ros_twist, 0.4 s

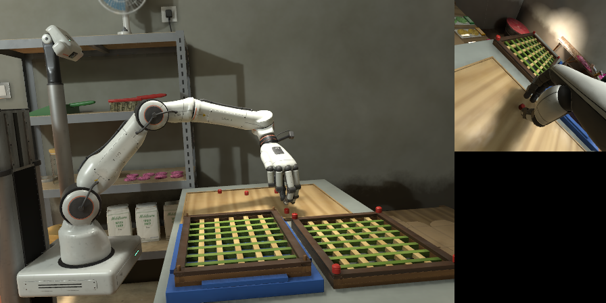R 719 157 825, 0 -1 -100, 35 -93 1, 24, tips 21 44 176, 34 89 178, 9 89 178, -14 57 94, -30 56 85. Base. Camera 593 -1077 1171, -6 99 -14, 100 5 -6

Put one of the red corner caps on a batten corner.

twist: {linear: {x: 0.001, y: 0.000, z: -0.022}, angular: {x: 0.00, y: 0.00, z: 0.00}}
gripper: {position: 0.024}
thumb: {thumb_x: 0.000, thumb_y: 0.000, thumb_z: 0.000}
index: {index_x: 0.000, index_y: 0.000, index_z: 0.000}
middle: {middle_x: 0.000, middle_y: 0.000, middle_z: 0.000}
ring: {ring_x: 0.000, ring_y: 0.000, ring_z: 0.000}
little: {little_x: 0.000, little_y: 0.000, little_z: 0.000}
cmd_vel: {linear: {x: 0.000, y: 0.000}, angular: {z: 0.000}}
